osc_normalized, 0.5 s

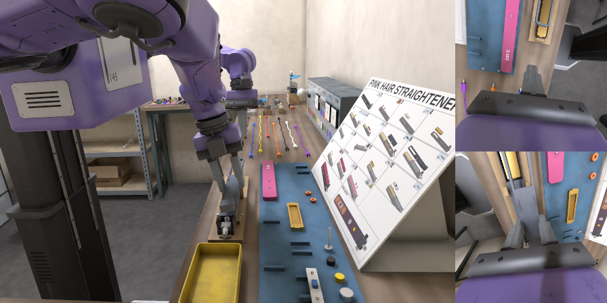R 362 -79 80, 21 -1 -98, 98 -2 21, 33. L 379 195 122, 0 -34 -94, -100 2 0, 0. Base. Camera 423 -661 348, -10 94 -32, 99 9 -7

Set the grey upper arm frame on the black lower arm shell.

[-0.015, 0.027, -0.079, 0.000, -0.023, -0.001, 1.00, 0.000, 0.000, 0.000, 0.000, 0.000, 0.000, 1.00, 0.000, 0.000, 0.000]
